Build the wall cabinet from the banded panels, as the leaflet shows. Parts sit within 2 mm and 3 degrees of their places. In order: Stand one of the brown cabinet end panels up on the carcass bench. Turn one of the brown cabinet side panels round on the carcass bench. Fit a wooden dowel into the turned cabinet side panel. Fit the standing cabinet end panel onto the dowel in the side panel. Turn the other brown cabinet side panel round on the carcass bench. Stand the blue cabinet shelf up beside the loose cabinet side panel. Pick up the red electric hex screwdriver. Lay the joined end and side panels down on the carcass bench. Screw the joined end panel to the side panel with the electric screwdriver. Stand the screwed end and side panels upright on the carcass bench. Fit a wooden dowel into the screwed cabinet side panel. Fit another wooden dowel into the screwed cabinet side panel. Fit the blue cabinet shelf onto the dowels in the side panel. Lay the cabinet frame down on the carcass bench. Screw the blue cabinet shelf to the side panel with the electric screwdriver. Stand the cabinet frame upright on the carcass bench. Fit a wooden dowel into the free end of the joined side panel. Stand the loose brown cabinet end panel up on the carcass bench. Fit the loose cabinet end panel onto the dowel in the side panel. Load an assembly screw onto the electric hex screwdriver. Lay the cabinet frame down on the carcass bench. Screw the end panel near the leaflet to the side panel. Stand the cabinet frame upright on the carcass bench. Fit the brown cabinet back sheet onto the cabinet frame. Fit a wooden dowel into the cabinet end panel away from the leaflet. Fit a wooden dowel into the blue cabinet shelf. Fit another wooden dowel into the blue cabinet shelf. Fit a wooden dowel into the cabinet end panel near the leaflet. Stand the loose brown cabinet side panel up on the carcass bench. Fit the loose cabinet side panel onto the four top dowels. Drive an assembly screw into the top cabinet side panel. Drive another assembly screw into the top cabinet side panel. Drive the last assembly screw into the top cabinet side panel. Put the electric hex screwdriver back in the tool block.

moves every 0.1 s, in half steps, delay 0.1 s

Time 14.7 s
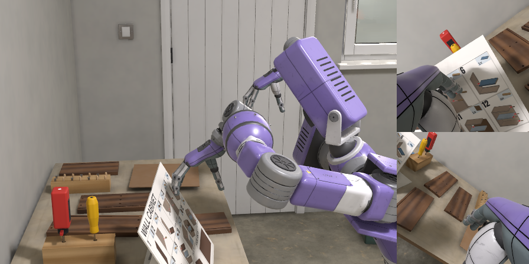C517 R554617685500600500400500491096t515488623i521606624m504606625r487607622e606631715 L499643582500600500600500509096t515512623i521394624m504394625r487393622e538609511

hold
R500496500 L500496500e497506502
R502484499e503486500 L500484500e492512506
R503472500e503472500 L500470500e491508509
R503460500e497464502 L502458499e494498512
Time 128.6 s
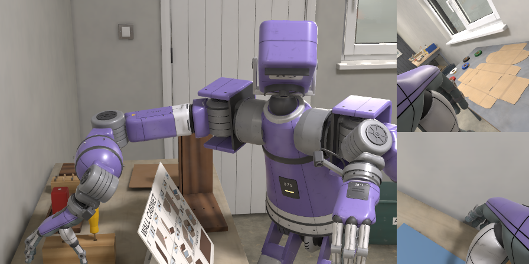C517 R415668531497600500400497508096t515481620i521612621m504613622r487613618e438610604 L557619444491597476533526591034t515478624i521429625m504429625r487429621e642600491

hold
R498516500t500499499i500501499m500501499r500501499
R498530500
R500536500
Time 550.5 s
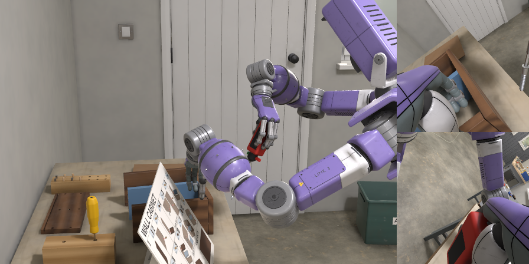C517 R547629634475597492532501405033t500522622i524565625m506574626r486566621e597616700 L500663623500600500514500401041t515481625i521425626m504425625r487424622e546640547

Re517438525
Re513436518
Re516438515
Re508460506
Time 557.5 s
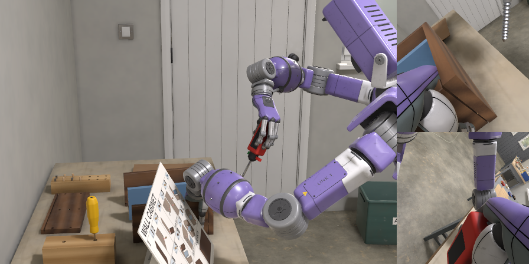C517 R547629634475597492532501405033t500522622i524565625m506574626r486566621e601597706 L500690624500600497513497401010t516468624i520443624m504443624r488445621e552649550

hold
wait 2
L504534496494500497500
L503536497
L503536497494500497500
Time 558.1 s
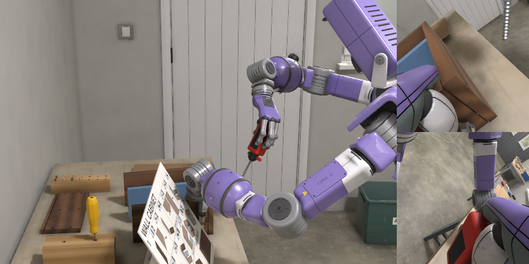C517 R547629634475597492532501405033t500522622i524565625m506574626r486566621e601597706 L500690624500600496513496401010t516468624i520443624m504443624r488445621e551649550

hold
hold
hold
hold
hold
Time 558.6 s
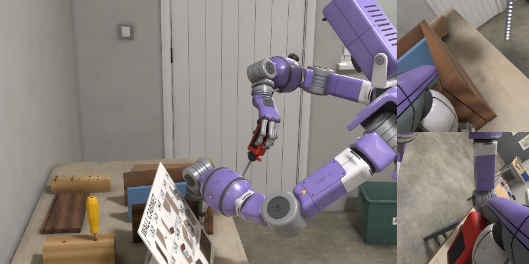C517 R547629634475597492532501405033t500522622i524565625m506574626r486566621e601597706 L500690624501600495513495401010t516468624i520443624m504444624r488445621e551648551

hold
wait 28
R486510499500498503500
R473518497500498506500
R466524496500498506500
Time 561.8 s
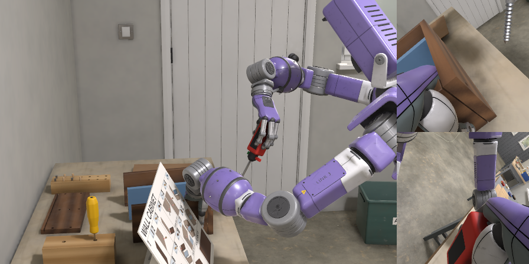C517 R546629634474596492533501405033t500522622i524565625m506574626r486566621e601598706 L500690624501600495513495401010t516468624i520443624m504444624r488445621e551648551

R466524496500498506500e485506487
R470520497e491504490
R475514499500498503500e491506490
R486510499e495504494
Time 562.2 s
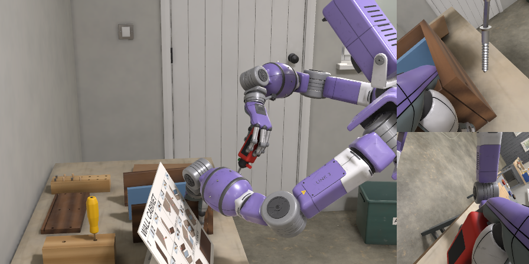C517 R540634633471595492534502406033t500522622i524565625m506574626r486566621e598600703 L500690624501600495513495401010t516468624i520443624m504444624r488445621e551648551

hold
hold
hold
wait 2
R493500501
